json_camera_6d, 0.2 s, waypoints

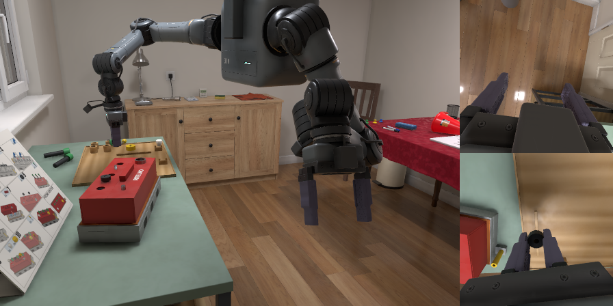R -427 -41 1312, -1 95 31, -42 -28 87, 25. L 185 108 595, 5 99 -15, -95 0 -30, 94. Base. Camera 511, 1 -95 -31
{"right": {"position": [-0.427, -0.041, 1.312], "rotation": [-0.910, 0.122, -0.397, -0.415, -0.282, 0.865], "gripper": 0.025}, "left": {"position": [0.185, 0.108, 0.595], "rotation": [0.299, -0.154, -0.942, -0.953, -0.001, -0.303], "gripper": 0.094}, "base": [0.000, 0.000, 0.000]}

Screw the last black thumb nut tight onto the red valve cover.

{"right": {"position": [-0.416, -0.037, 1.269], "rotation": [-0.834, 0.161, -0.528, -0.552, -0.255, 0.794], "gripper": 0.019}, "left": {"position": [0.185, 0.108, 0.595], "rotation": [0.299, -0.154, -0.942, -0.953, -0.002, -0.302], "gripper": 0.094}, "base": [0.000, 0.000, 0.000]}
